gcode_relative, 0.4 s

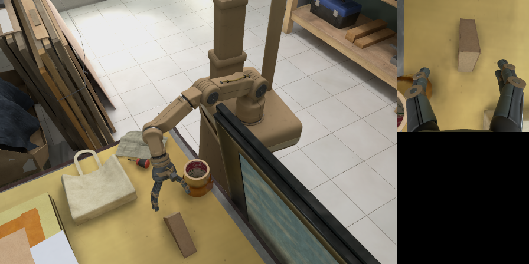R 295 -402 113, 52 2 -86, 21 -97 11, 106, tips 0 -61 122, 10 60 123, -10 60 123. Camera 892 -524 1066, -64 24 -73, 37 93 -2

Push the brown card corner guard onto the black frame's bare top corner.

G91 G1 X8.6 Y-12.0 Z-11.4 A1.3 B-2.5 C-4.0 S105.9
